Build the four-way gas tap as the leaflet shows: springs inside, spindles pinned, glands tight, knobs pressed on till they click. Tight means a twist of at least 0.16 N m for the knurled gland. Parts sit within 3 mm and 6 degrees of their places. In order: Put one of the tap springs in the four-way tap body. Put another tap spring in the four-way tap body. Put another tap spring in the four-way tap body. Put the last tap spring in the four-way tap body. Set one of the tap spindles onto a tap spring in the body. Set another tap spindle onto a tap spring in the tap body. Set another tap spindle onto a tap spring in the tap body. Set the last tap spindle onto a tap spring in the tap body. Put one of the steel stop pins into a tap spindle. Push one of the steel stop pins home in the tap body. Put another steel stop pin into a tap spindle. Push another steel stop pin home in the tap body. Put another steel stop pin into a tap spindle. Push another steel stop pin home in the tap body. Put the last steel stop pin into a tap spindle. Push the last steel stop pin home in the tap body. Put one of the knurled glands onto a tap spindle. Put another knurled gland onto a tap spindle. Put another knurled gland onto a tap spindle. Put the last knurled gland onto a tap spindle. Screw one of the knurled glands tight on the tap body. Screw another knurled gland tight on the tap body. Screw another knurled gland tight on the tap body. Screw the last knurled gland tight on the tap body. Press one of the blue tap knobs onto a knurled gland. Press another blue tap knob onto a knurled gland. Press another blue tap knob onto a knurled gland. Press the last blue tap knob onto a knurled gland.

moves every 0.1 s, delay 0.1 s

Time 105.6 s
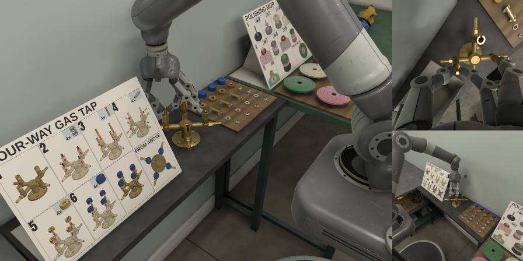C537 R480645472507600499600493499009t500481675i530595677m500514678r470605672e538529411

Ri500517491m500506500r500511492
Rt500498500i500520488m500505500r500509493
Ri500516490r500511492
Ri500514490r500511491
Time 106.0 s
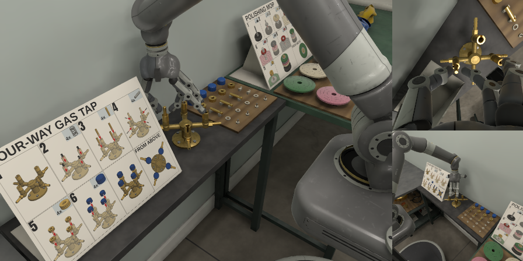C537 R480645472507600499600493499019t500478675i530611668m500520678r470613666e538529411

Ri500511491r500509492
Rt500500501r500505495
Ri500503497r500505496
Ri500503497r500505496
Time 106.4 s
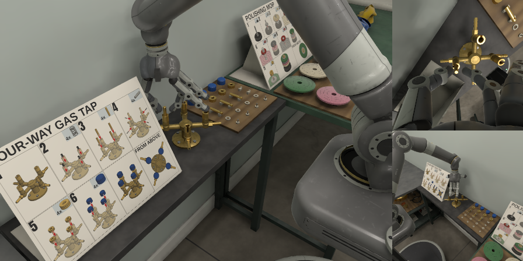C537 R480645472507600499600493499019t500477676i530620661m500520678r470619662e538529411

Ri500503497
R500496500i500503497r500504496
R500487500i500503497r500502498
R503480501500502500500i500506494r500501499
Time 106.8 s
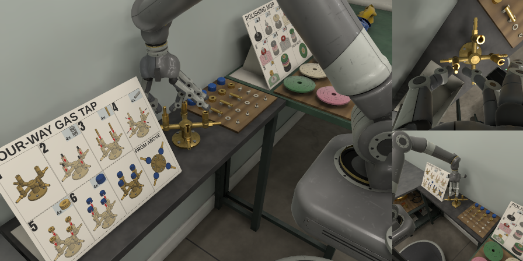C537 R480644472507600499600493499019t500477676i530618663m500520678r470624658e539528411

R509480504500506500500
R514485507499511500500i500507494
R518491510499515500500
R519496511500516500500i500503497
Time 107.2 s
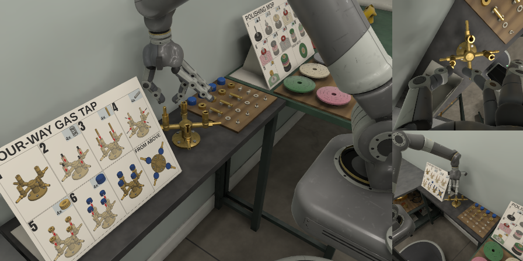C537 R485636475506600498599494487019t500477676i530620661m500520678r470625657e543525410

R520497510500516499500i500503497
R520496510500517499500
R520496512500517500500i500505496
R520497511500517500500
